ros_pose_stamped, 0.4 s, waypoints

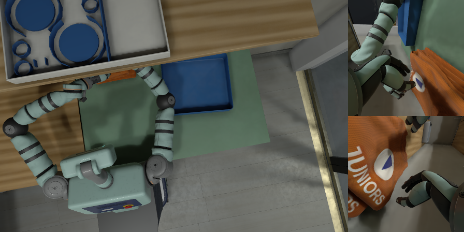R 787 -92 141, 72 -3 -70, 0 100 -5, 24, tips 13 21 105, 18 58 106, 3 58 105. L 647 -38 143, 67 -5 -74, -1 100 -8, 24, tips 13 -21 105, 18 -58 105, 3 -58 105. Base. Camera 251 -312 1244, 11 -2 -99, -17 -99 0
right_pose: {position: {x: 0.7871, y: -0.0924, z: 0.1410}, orientation: {x: -0.011, y: 0.921, z: -0.021, w: 0.389}}
right_gripper: {position: 0.0243}
right_thumb: {thumb_x: 0.0126, thumb_y: 0.0207, thumb_z: 0.1046}
right_index: {index_x: 0.0181, index_y: 0.0576, index_z: 0.1055}
right_middle: {middle_x: 0.0033, middle_y: 0.0576, middle_z: 0.1054}
left_pose: {position: {x: 0.6470, y: -0.0379, z: 0.1435}, orientation: {x: -0.019, y: 0.933, z: -0.036, w: 0.357}}
left_gripper: {position: 0.0243}
left_thumb: {thumb_x: 0.0126, thumb_y: -0.0210, thumb_z: 0.1045}
left_index: {index_x: 0.0177, index_y: -0.0576, index_z: 0.1051}
left_middle: {middle_x: 0.0033, middle_y: -0.0582, middle_z: 0.1050}
base: {forward: 0.0000, left: 0.0000, turn_left: 0.000}

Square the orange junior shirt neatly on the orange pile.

right_pose: {position: {x: 0.7912, y: -0.0981, z: 0.1189}, orientation: {x: 0.011, y: 0.921, z: 0.032, w: 0.389}}
right_thumb: {thumb_x: 0.0132, thumb_y: 0.0208, thumb_z: 0.1045}
right_index: {index_x: 0.0181, index_y: 0.0574, index_z: 0.1055}
left_pose: {position: {x: 0.6609, y: -0.0984, z: 0.1230}, orientation: {x: -0.019, y: 0.933, z: -0.037, w: 0.359}}
left_gripper: {position: 0.0245}
left_thumb: {thumb_x: 0.0126, thumb_y: -0.0205, thumb_z: 0.1041}
left_index: {index_x: 0.0176, index_y: -0.0575, index_z: 0.1051}
left_middle: {middle_x: 0.0034, middle_y: -0.0582, middle_z: 0.1050}
base: {forward: 0.0001, left: 0.0000, turn_left: 0.000}
